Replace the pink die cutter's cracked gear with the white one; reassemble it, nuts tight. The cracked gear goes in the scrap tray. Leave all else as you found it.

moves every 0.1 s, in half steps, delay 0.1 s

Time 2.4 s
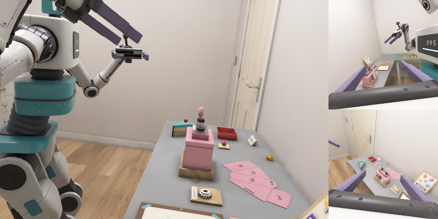C514 R475497422575550543553494415128e412528357 L464512522524507403403503476128e398563593

hold
B500500497
B500500491
B500500482
B500500472
R500500498 B500500463
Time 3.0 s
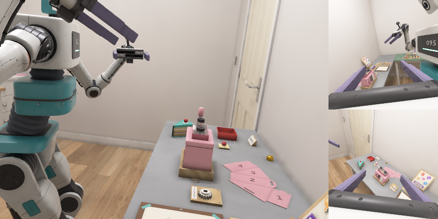C514 R473497419577550540549494413128e408528356 L466512519521507402402503480128e401563593

L500500498 B500500455
B500500448
B500500441
R498500499 B500500435
B500500430
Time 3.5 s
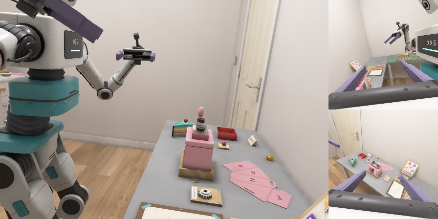C514 R458497401583550525531494405128e384528353 L470512501501507400400503499128e420563587

B500500426
L502500499 B500500423
B500500422
B500500421
B500500421
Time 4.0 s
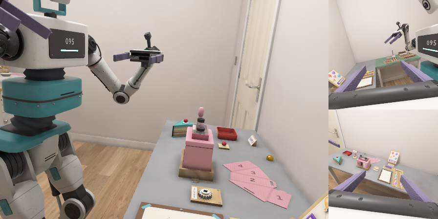C514 R426497380587550497500494400128e338528360 L470512470469507405405503531128e453563566

B500500422
L499500501500500500500 B500500425
B500500428
L500500500 B500500433
B500500439
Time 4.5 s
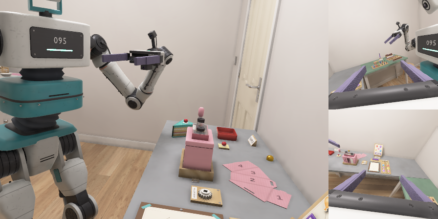C514 R397497371583550474474494404128e309528373 L463512447445507417417503555128e469563546

B500500445
B500500452
R502500501 B500500460
B500500468
R503500499 L501500503 B500500477
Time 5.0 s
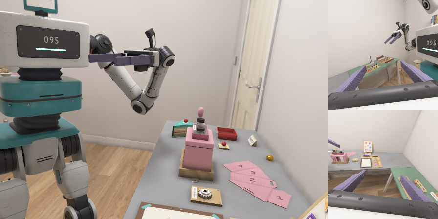C514 R374497370576550458455494411128e285528391 L453512431430507429429503570128e480563524

B500500486
L502500501 B500500496
R502500501 L502500501 B501500506
B504500516
B507500527
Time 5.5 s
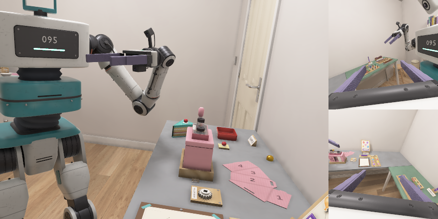C514 R374497370576550458455494411128e285528390 L454512431430507429429503571128e481563524

B509500537
R503500499 L502500501 B511501546
B513501554
B515501562
B516501568
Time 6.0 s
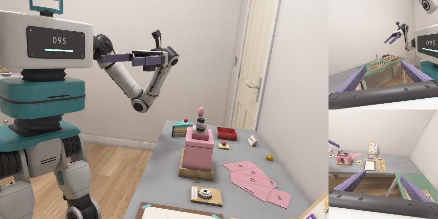C514 R398497367582550471470494405128e303528375 L466512440442507419419503558128e478563535

B517501572
R502500501 B518501575
L501500501500498500500 B519501577
B519501578
B518501577
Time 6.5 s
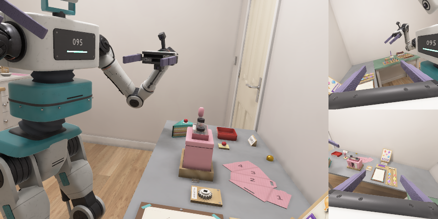C514 R443497372587550498501494400128e354528349 L485512464472507404404503529128e465563559

B517502574
B517502569
B516501564
L499500498 B514500557
L499500498500502500500 B511500550
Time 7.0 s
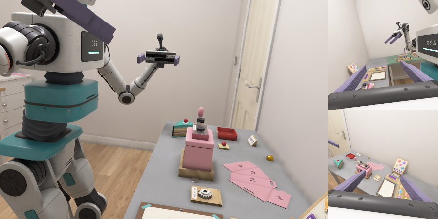C514 R475497386585550519525494403128e391528343 L494512485495507400400503505128e453563571

B509501541
R497500499 B507501531
L499500498 B505500521
B503499510
R497498497
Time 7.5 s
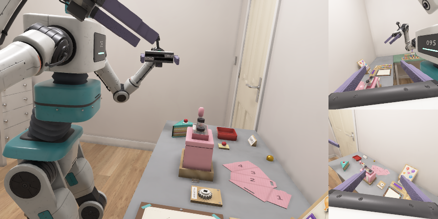C514 R490497396582550529537494407128e416528343 L496512496507507401400503493128e444563578

hold
hold
R501500502
hold
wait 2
E506510
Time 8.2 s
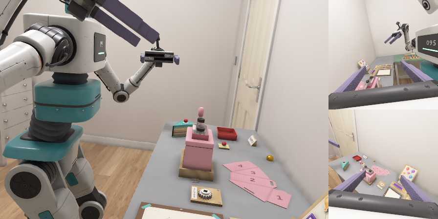C514 R490497396582550529537494407128e415528343 L496512496507507400400503493128e444563577

E518532
E532555
E537565
E530553
hold
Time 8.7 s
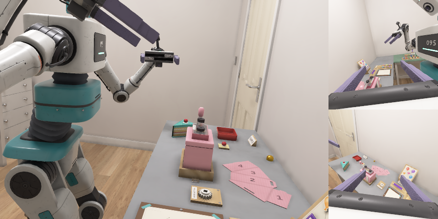C514 R490497396582550529537494407128e415528343 L496512496507507400400503493128e444563577

hold
hold
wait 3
R500500500500500500460 L502500500500500500460
R500500500500500500460 L506504497504498501460
R500500500500500500460 L514510496508496503460
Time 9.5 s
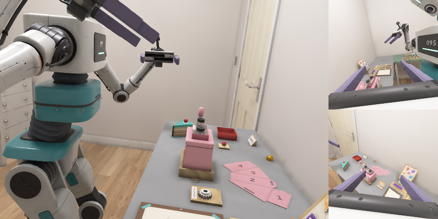C514 R490497396582550529537494407128e415528343 L497512496507507401400503493128e445563578

L527520490515492508460
R500500500500500500460 L539528487524488511463
R500500500500500500460 L549536486530484512500
R500500500500500500466 L557540486532480514500
L559542486532476512500
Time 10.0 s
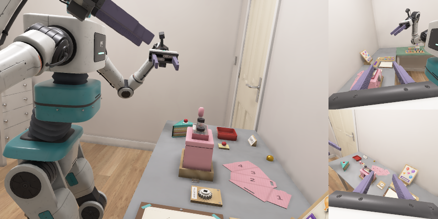C514 R490497396582550529537494407047e415528343 L507519492516529406402496482064e453554582

L561542486530474512500
L560540484530472510500
L559538486529472508500e548470480
L555536489525472507500
L551532489523474505500
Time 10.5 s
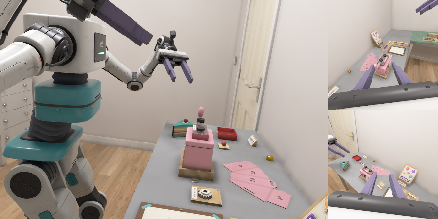C514 R490497396582550529537494407044e415528343 L522530489531554422409494460064e463546580

L541526491519478504500
L533520492514482502500
L522514497510486501500
L512508498506492499500
hold
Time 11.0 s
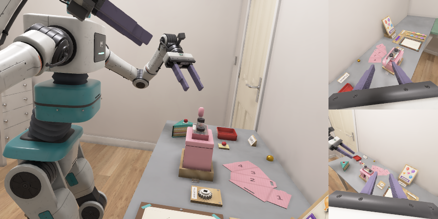C514 R490497396582550529537494407044e415528343 L533537487543567440419500441064e472541574

L502500500
hold
hold
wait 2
R502500498504500501500
R504500497508502503500
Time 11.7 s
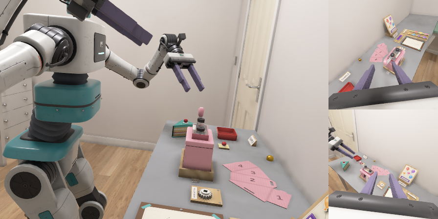C514 R490497395581550530537495407044e415528343 L533537487544567440419500441064e472541574

R506500497513504504500e506506501
R508502497517504506500
R509502495519506508500e510512503
R511502494523506509500e517514504
R516504496528506510500e517516506
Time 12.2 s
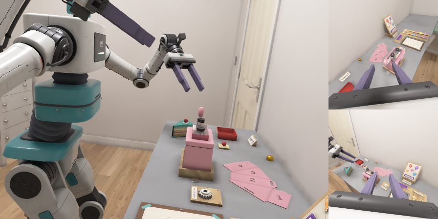C514 R492497394580549535533514406044e418531344 L533537487544567440419500441064e472541574

R518504496530508512500e519516506
R520504495532508514500e519516506
R522508497534508516500e521518507
R524510499539508519500e525520509
R529510502539508521500e527520508
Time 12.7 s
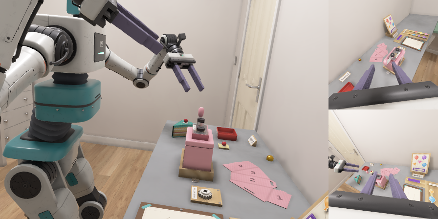C514 R498499394575548545521548415044e424536345 L533537487544567440419500441064e472541574

R531512506539508523500e532518510
R534512510542508527500e536518511
R538514513542506529500e540518513
R541516519540506531500e544518514
R542518525539506533500e547514516
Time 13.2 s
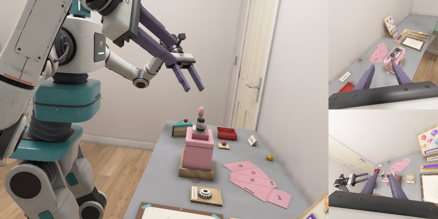C514 R507503396567546558502577437044e431540348 L533537487544567440419500441064e472541574

R542520531539506537500e549512518
R543520537536504540500e553510519
R544522543532504540500e555506521
R545526551528504543500e555504523
R544528557526502545500e560502528
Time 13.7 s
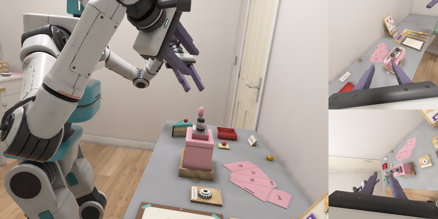C514 R520509408550547573463587468044e449542354 L533537487544567440419500441064e472541574

R541532563520500546500e562498530
R537536570514500547500e563494534
R532538576508500547500e564490538
R527538581502498546500e564486540
R523540582496498543500
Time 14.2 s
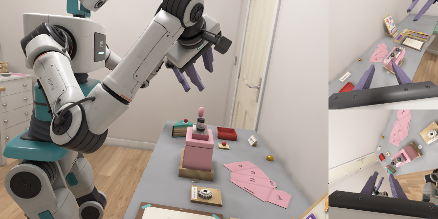C514 R529518426528555579430568477044e463540362 L533537487544567440419500441064e472541574

R519538580489500542500
R512536579485502538500
R508536574478504535500e554464543
R505536566474506532500e550458540
R503534556471508528500e546454540
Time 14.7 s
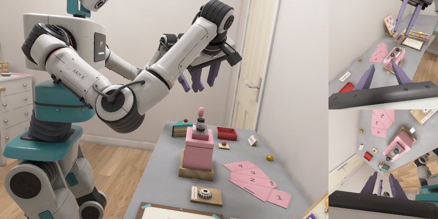C514 R533528448504572569410533471044e481533374 L533537487544567440419500441064e472541574

R504532546469510524500e540454541
R505528536468512520500e536452540
R506526527468514514500e531452538
R507522519467514510500e525454535
R508518511467516508500e523450535
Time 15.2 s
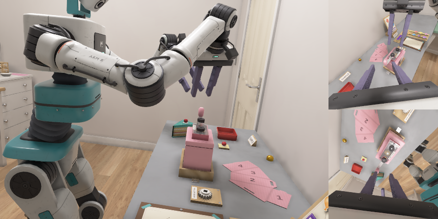C514 R534537459494591541403504477044e493517388 L533537487544567440419500441064e472541574

R510514503469518506500e519456534
R512510498470516502500e514460530
R511506494472516500500e512458527
R511502490476516499500e509462523
R511500490479514497500e504468518
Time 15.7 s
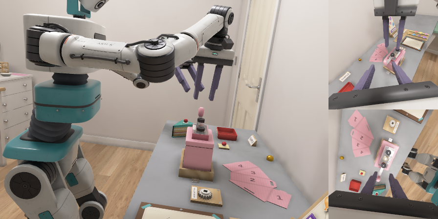C514 R537539458496599515400497493044e497505396 L533537487544567440419500441064e472541574

R511500490481514496500e504474518
R511498490483512496500e502478514
R509498491488508498500e501478510
R505498491492506497500
R503498496494504499500
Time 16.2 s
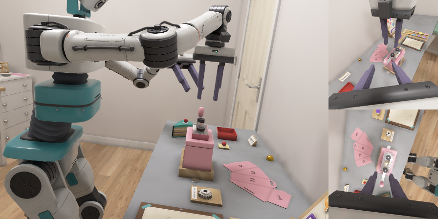C514 R540539456500600501400500503044e497499399 L533537487544567440419500441064e472541574

hold
hold
hold
R496506501500506498493 L505506491500500500486
R494516503500514500500e496496488 L510514481
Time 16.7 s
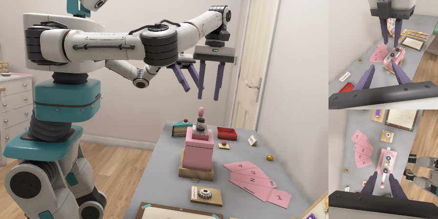C514 R540539456500600500400500504044e497499400 L533537486544567440419500441064e472541574

R492532503500524500500e496494484 L517530463
R488544504502534500500e495494480 L526542452
R488556504502532500500e493494477 L528552452
R490558501500522500500e496506482 L523556459
R494550501500512500500e499514490 L513550474
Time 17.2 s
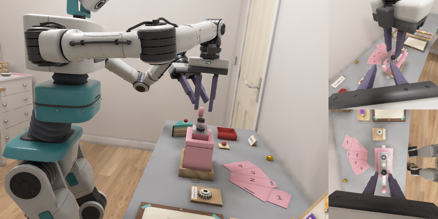C514 R537550456500600500404500529037e496498396 L539548476543567440419500441050e474545567

R498540502 L507542489
R500528502 L502532498
R500518500 L502518500
R500510498 L500510500
hold
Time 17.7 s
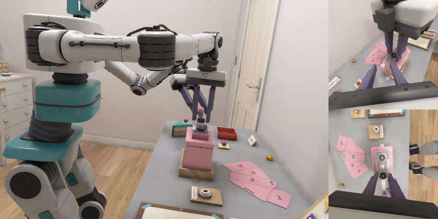C514 R537559457500600500405500532037e496501394 L540557473544567440419500441050e471549565

hold
R500500500500500500463 L500498500500500500460
L500498500500500500460
L500500500500500500460
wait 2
L500500500500500500469
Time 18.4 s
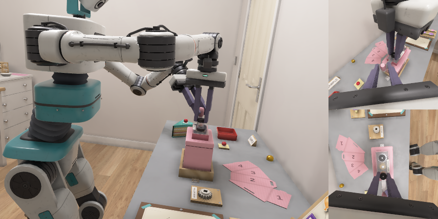C514 R537559457500600500405500532023e496501394 L540557473544567440419500441020e471549565

hold
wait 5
R500498500500456500500
R500498500500412500500
R500498500500400500500
R500500502500398500500
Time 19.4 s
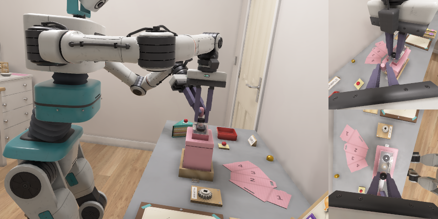C514 R537559457500600500400500490023e496502394 L540557473544567440419500441020e471549565

R500498502500398500500
R500498502500398500500
R500498502500396500500
R500500502500396500500
R500500502500398500500
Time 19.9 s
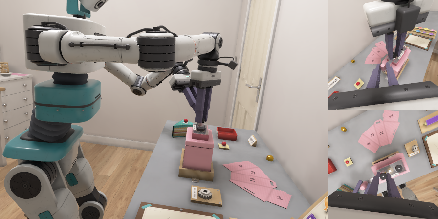C514 R537559457500600500444500417023e496502394 L540557473544567440419500441020e471549565

R500500502500398500500
R500500502500398500500
R500500502500398500500
R500500502500398500500
R500500502500398500500
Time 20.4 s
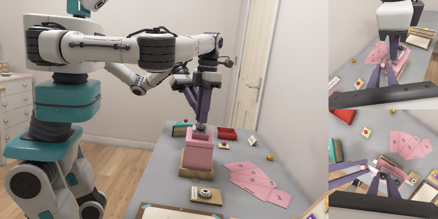C514 R537559457500600500546500411023e496502394 L540557473544567440419500441020e471549565

R500500502500398500500
R500500502500398498500
R500500502500396498500
R500500502500396500500
R500500502500398500500
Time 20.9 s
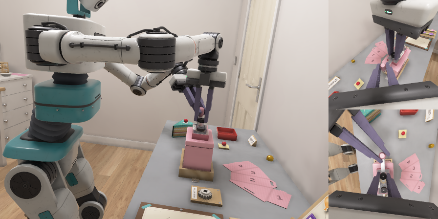C514 R537559457500600500599500489023e496502394 L540557473544567440419500441020e471549565

R500500502500398500500
R500500500500398500500
R500500500500398500500
R500500500500398500500
R500500500500398500500
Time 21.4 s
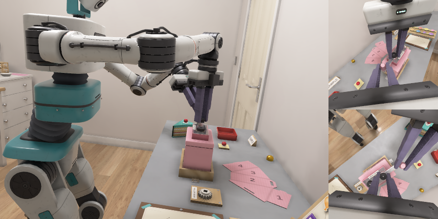C514 R537559457500600500565500576023e496502394 L540557473544567440419500441020e471549565

R500500500500398500500
R500500500500398500500
R500500500500396500500
R500500500500396500500
R500500500500398500500
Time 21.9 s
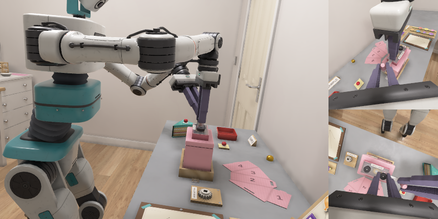C514 R537559457500600500482500598023e496502394 L540557473544567440419500441020e471549565

R500500500500406500510
R500500500500442500500
R500500500500480500500
hold
R500500500500508500500
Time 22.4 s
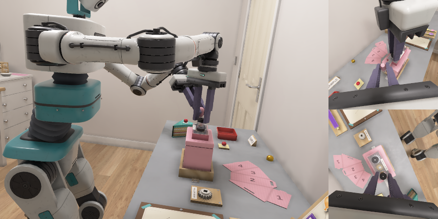C514 R537559457500600500426500567033e496503394 L540557473544567440419500441020e471549565

R500500500500546500500
R500500500500588500500
R500500500500606500500
R500500500500608500500
R500500500500608500500e500496500
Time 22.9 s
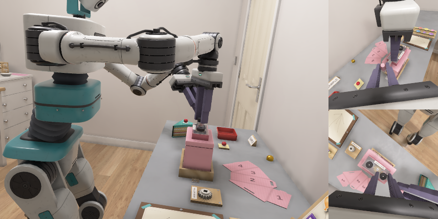C514 R537559457500600500482500598033e496503394 L540557473544567440419500441020e471549565

R500500500500608500500
R500498500500608500500
R500500500502610500500
R500500500502610500500
R500500500500608500500
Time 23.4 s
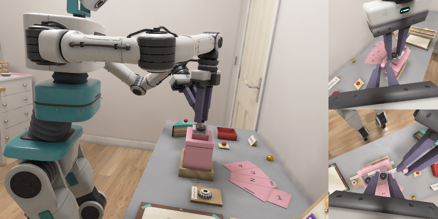C514 R537559457500600500569500573033e496502394 L540557473544567440419500441020e471549565

R500500500500608500500
R500500500500608500500
R500500500500610500500
R500500500500610500500e500494500
R500500500500608500500
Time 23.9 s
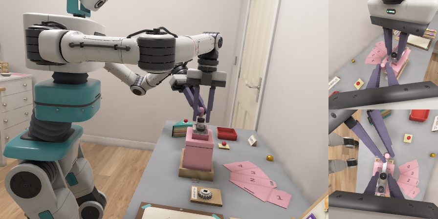C514 R537559457500600500597500477033e496503394 L540557473544567440419500441020e471549565

R502498500500608500500
R500500500500608500500
R500500500500608500500
R500500500500610500500
R500500500500610500500
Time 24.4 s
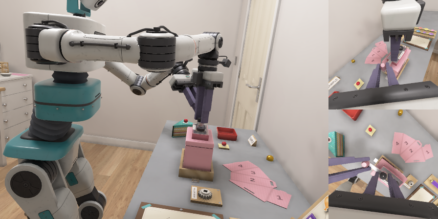C514 R537559457500600500530500405033e496502394 L540557473544567440419500441020e471549565

R500500500500608500500
R500500500500608500500
R500500500500608500500
R500500500500610500500
R500500500500610500500e500494500
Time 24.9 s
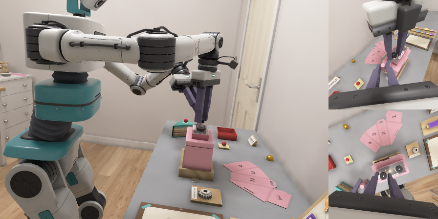C514 R537559457500600500425500433033e496502394 L540557473544567440419500441020e471549565

R500500500500608500500
R500498500500608500500
R500498500500602500500
R500500500500562500500
R500500500500520500500
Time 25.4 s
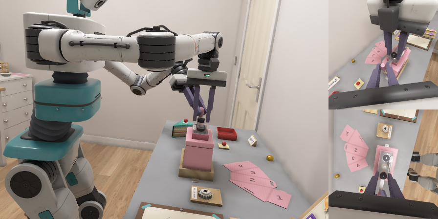C514 R537559457500600500403500524033e496501394 L540557473544567440419500441020e471549565

hold
R500500500500500500467
hold
hold
hold
hold
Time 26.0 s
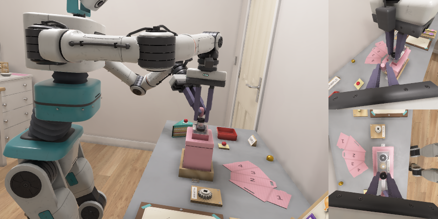C514 R537559457500600500404500528023e496501394 L540557473544567440419500441020e471549565

hold
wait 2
R500500500500454500500
R500500500500408500500
R500500500500392500500
R500500500500392500500
